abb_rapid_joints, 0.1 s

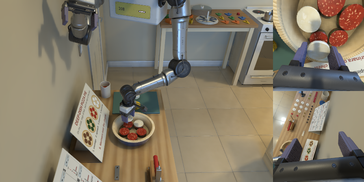R joints 63 -11 -22 95 16 -110 -18, 609 22 727, 64 31 -70, 69 -63 35, 94. L joints 12 15 -49 83 19 -80 124, 368 94 93, 0 0 -100, 98 -18 0, 55. Torso joints 748. Base. Camera 1296 525 1044, -74 -30 -60, -39 92 1
T_ROB_R: MoveAbsJ [63.5,-11.1,-21.5,94.7,15.8,-110.3,-17.9], vmax, fine, tool0;
T_ROB_R: g_MoveTo 94.0;
T_ROB_L: MoveAbsJ [11.8,14.9,-48.8,83.0,18.9,-80.2,124.0], vmax, fine, tool0;
T_ROB_L: g_MoveTo 54.9;
Set_torso [747.8];
Set_base [0.0,0.0,0.0];

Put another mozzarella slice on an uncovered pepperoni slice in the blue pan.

T_ROB_L: MoveAbsJ [11.7,14.5,-48.8,81.2,18.6,-78.7,123.5], vmax, fine, tool0;
T_ROB_L: g_MoveTo 53.8;
Set_base [0.0,-0.1,0.0];
